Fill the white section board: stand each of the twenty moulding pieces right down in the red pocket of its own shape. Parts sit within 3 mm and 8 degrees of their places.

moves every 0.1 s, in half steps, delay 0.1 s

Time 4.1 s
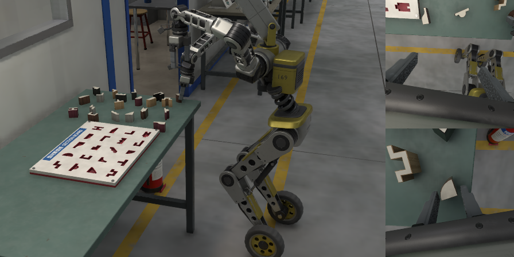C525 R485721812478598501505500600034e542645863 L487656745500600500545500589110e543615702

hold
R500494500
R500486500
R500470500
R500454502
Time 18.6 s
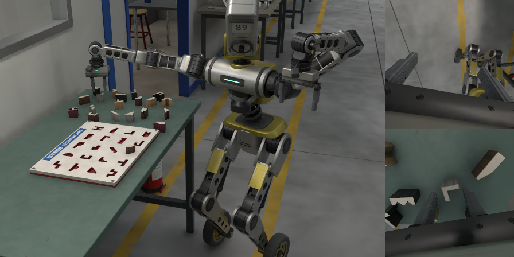C525 R383712813500600500400500502045e453673819 L589656625500600500420500560110e641615673

R496526501500498500500
R498532502
R500532502
R500528500
R500520500e502510500
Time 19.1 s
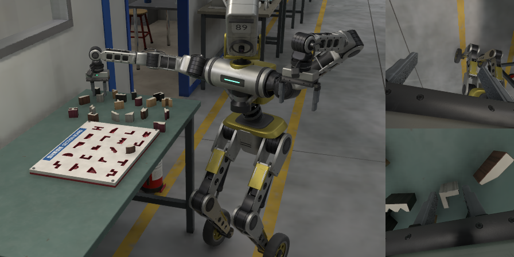C525 R382719814500600500400500501045e453674819 L589656625500600500420500560110e641615673

R500510500
hold
hold
R500500500500500500460
R500500500500500500460
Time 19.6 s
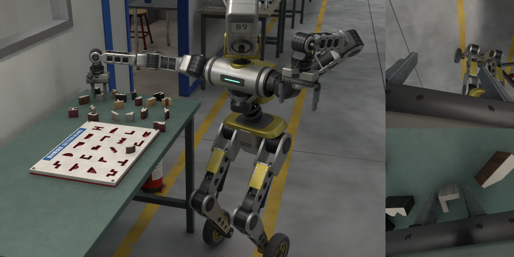C525 R382721814500600500400500501045e453675819 L589656625500600500420500560110e641615673

R500500500500500500463
hold
R500498500
R500490500
R500480500
R500462498
